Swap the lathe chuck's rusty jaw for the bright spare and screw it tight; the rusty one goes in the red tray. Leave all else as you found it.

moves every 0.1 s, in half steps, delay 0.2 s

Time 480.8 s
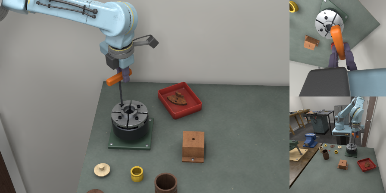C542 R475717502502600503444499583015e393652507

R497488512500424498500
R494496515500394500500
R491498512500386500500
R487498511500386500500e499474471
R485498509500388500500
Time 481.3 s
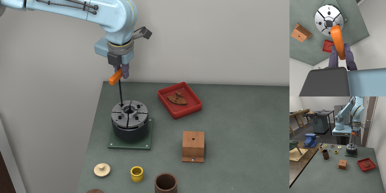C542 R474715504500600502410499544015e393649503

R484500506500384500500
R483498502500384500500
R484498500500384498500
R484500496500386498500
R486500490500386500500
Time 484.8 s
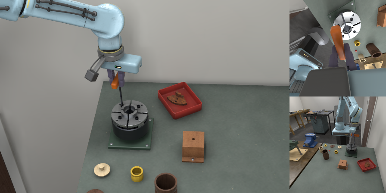C542 R467717499500600498592499460015e397634473

R498504518500616502500
R502504517500616502500
R504504516500618502500
R509504515500618500500
R511504513500618500500e497522545
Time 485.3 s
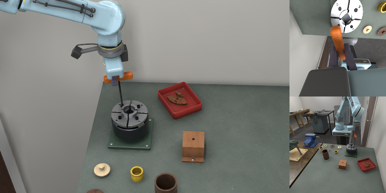C542 R467717503498600499508499400015e394636483

R514504510500618502500e499526545
R517504506500618502500e500528541
R516504502500618500500
R517504498500618500500
R516504494500616502500
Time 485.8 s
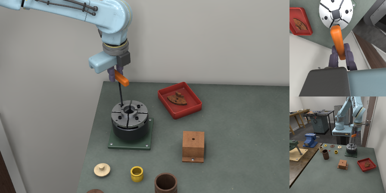C542 R470717506498600502415499447015e393642494

R515504491500618502500
R513504489498618501500
R510504486498618501500e498536541
R506504483500618500500e496538542
R503504486500588500500
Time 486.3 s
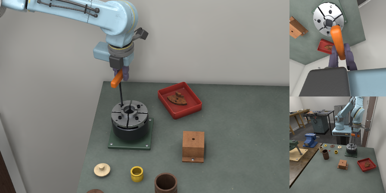C542 R474717504500600503414499550015e394649502

R501504496498538500500
hold
hold
R500502500
R500494500500496500500
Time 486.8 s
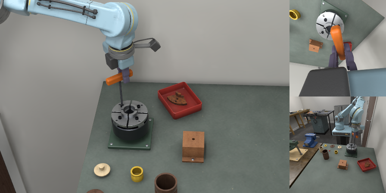C542 R475717502502600502448499586015e393655508

R500484502500482500500
R498484508500444500500
R495492513500406500500
R492498515500388500500
R488498514500384500500
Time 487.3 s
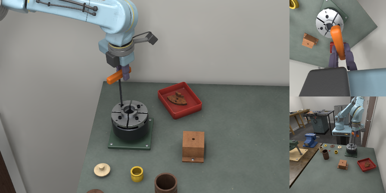C542 R474715503501600502426499567015e393652506

R485498511500384500500
R484498508500384500500
R483498502500386498500
R484500500500386500500e497476470
R484500496500384500500e499480471
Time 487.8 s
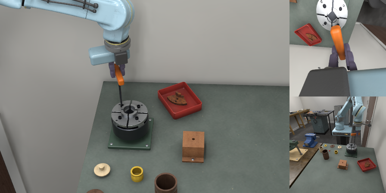C542 R471715506498600502406499465015e393643496

R485500492500386500500e500480469
R486498488500386500500
R489500487500386500500
R493500486500384500500
R498500483500388498500
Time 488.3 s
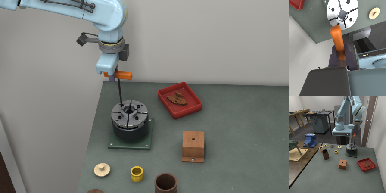C542 R467715504497600500477499403015e393637487

R500498484500388498500
R502500484500390500500
R508500485500390500500
R509500488500390498500
R513498491500392498500e511500474
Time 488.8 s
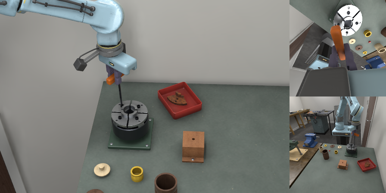C542 R467715500499600497582499442015e395634477

R515498491500390500500e515502475
R516500494500390500500e519506474
R515500498500390500500
R514500501500390500500
R516500504502394500500
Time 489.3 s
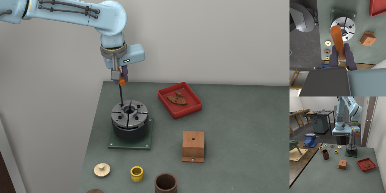C542 R470715498502600498591499540015e399634469

R514506503502414500500
R505518503500456500500
R501522502
hold
hold
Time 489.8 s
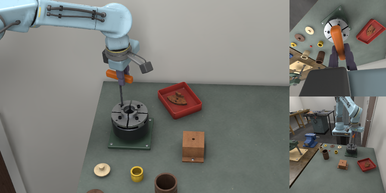C542 R473717499502600499544500590015e404637463

hold
R495506497500544500500
R487506495500588500500
R484504496500606500500
R484504500500610502500
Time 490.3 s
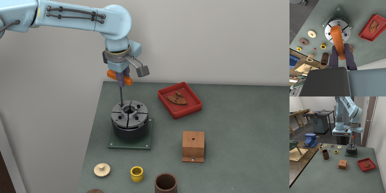C542 R473717498502600500562499578015e404637464

R483504502500612502500e481494536
R484504506500612502500
R485504509500614502500
R487504509500614502500
R489504510500600502500
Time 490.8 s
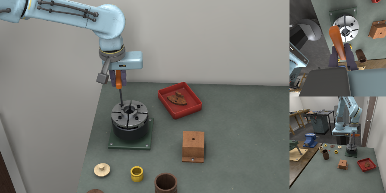C542 R468717499501600498599499489017e398634472

R492504508500570502500
R495504505500552502500
R495504505500546502500
R495504505500546502500
R495504505501546502500
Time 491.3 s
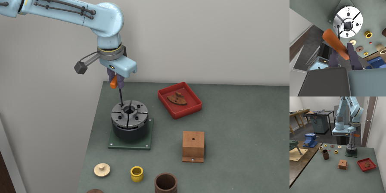C542 R467717501500600498571498430022e395634478

R495504505501546504500
R497504505499546504500
R500500500500492500500
hold
hold
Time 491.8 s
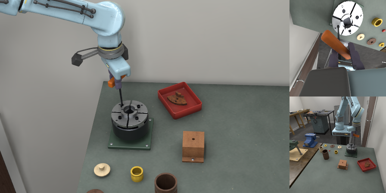C542 R467717502499600497547498412025e395635481

hold
hold
R497500495500474500500
R498500493502446500500
R500500492502438500500
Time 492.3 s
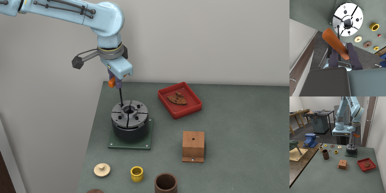C542 R467717501499600498558498418022e395635480

R502500492500444500500
R501494494500466500500
R500484498500488500500
R500464500500496500500
R507452496500494500500
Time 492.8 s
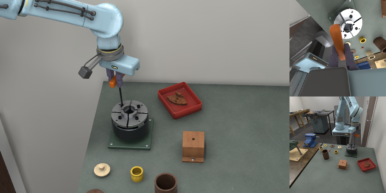C542 R467717499500600498588499452015e396634475

R539462475501486496500
R573484454500476494500
R593498443500470494500
R598498438500466492500
R598498438500466492500
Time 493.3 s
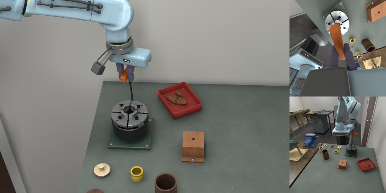C542 R478708493503600498594496466015e399635471

R598502438498468491500
R596516439498468491500
R590530444498468491500
R566554459498476493500
R538568479499486496500
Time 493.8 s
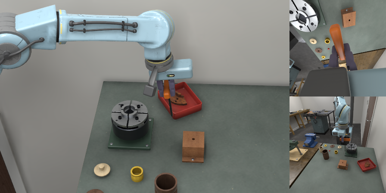C542 R504710476511599499599489497015e417651462

R516558492499492498500
R505542497
R500522502
hold
hold
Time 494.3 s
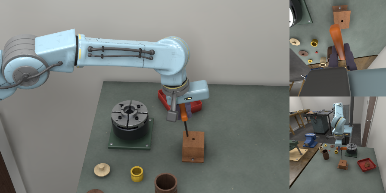C542 R512724471513599499599487507015e425663459

hold
R500498500500498500500
hold
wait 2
R502502500
R506504501
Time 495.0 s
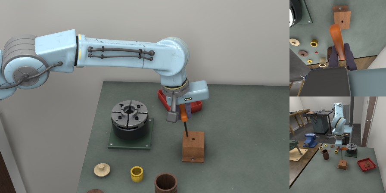C542 R512724471513599499599487508015e425663459

R510504502502502500500
R509504504
R510504502
R510504502
R510506502
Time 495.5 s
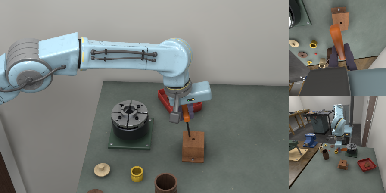C542 R513725472513599500599487507015e426666459

R507506504
R506510501
R504510501502500500500
R504508501
R502508500
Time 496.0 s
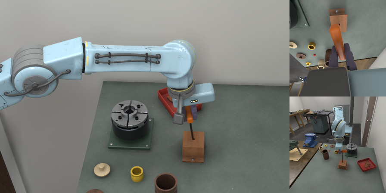C542 R515728472513599500599487507015e428670460

R502510500
R502510500
R504508499
R506508500
R508508500
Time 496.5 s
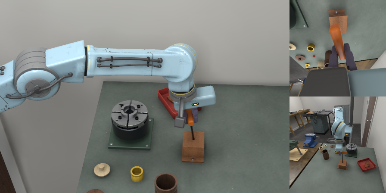C542 R516730472513599500599487507015e429672459

R510508500499500498500
R512508501
R513508499
R515510500
R515510500500502494500
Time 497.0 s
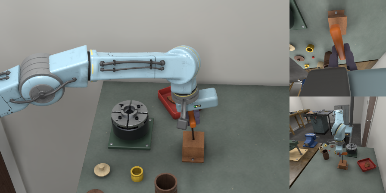C542 R517732473511599500599489507015e431677460

R513510499
R510512500
R508512500
R506512500
R506510500
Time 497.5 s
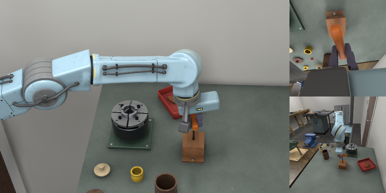C542 R519735473512599500599488506017e432680460

R506512500
R504512499
R504512499
R504508499
R504508501
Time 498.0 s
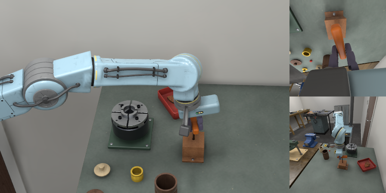C542 R519738473513599500599487506017e432680460

hold
R504502501
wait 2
R504502501500500498512
hold
R502502500
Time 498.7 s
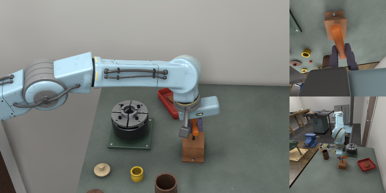C542 R519739473513599500599487506017e432681460

hold
R498492500
R496472499
R490446500
R484422500
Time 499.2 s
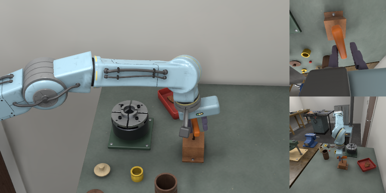C542 R519738473513599500599487506029e432680460

R473410500499500504515
R455410499500500508500
R436426501501500511500
R420456499500500515500
R420488499499500514500e452426502
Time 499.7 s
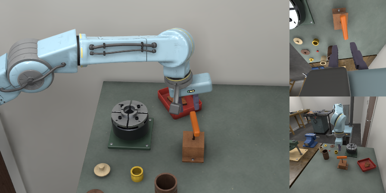C542 R511716472510599500599490506029e426666459

R438502499499500512500
R461500501500500508500
R482502498
hold
hold
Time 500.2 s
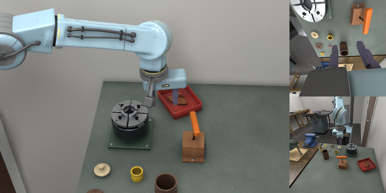C542 R495713472500600500600500506044e415649459

R502500500
hold
hold
hold
hold
hold
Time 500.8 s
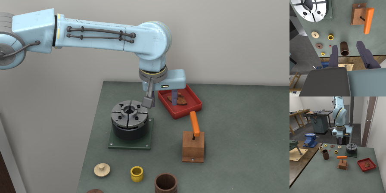C542 R495713472500600500600500506044e415648459

hold
hold
hold
hold
hold
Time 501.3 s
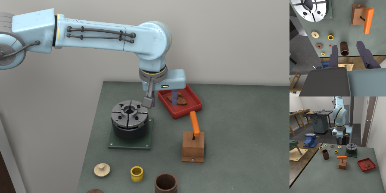C542 R495713472500600500600500506044e415648459

done
